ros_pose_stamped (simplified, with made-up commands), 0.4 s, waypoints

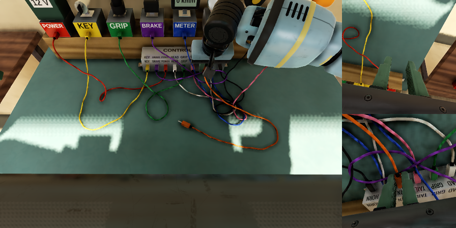R 602 -113 59, 31 0 -95, -1 100 0, 11. L 440 402 200, 31 -1 -95, 1 100 -1, 27. Base. Head 0 60. Camera 192 0 459, 50 0 -87, 0 -100 0
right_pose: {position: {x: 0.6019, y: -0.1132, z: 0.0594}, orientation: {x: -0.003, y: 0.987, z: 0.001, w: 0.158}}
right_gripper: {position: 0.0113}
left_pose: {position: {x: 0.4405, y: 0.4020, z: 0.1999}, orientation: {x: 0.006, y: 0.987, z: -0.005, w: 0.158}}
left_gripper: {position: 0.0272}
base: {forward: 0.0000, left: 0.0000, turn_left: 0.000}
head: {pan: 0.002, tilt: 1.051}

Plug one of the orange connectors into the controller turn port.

right_pose: {position: {x: 0.6015, y: -0.1131, z: 0.0399}, orientation: {x: -0.004, y: 0.987, z: 0.001, w: 0.158}}
right_gripper: {position: 0.0001}
left_pose: {position: {x: 0.4408, y: 0.4019, z: 0.1996}, orientation: {x: 0.006, y: 0.987, z: -0.005, w: 0.158}}
base: {forward: 0.0000, left: 0.0001, turn_left: 0.000}
